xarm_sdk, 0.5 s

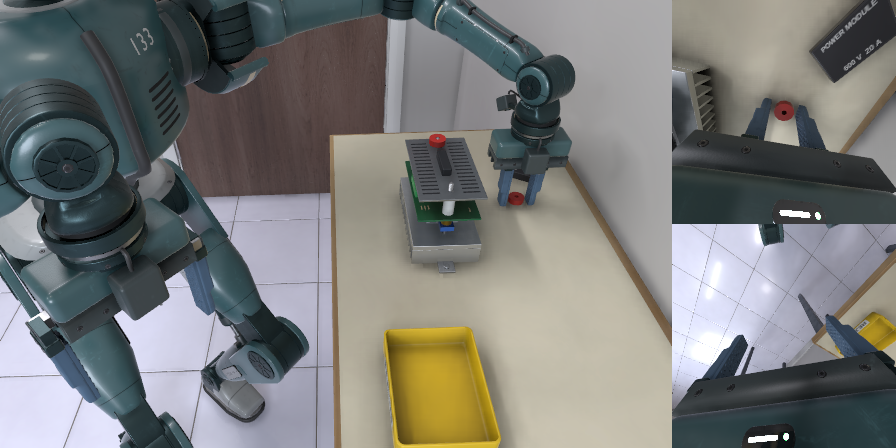R 391 -144 946, 0 0 -100, 0 100 0, 110. L 463 468 772, 1 0 -100, 73 68 0, 35. Base. Camera 710 -232 1325, -52 54 -66, 74 67 -3
right.set_servo_cartesian([390.6, -144.2, 945.9, 179.8, 0.0, -180.0])
right.set_gripper_position(850)
left.set_servo_cartesian([463.2, 468.3, 772.4, 179.9, 0.5, 133.2])
left.set_gripper_position(274)
base.move(0.0, 0.0, 0.0)

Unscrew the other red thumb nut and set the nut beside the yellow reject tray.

left.set_servo_cartesian([461.3, 466.5, 826.0, 179.9, 0.5, 130.7])
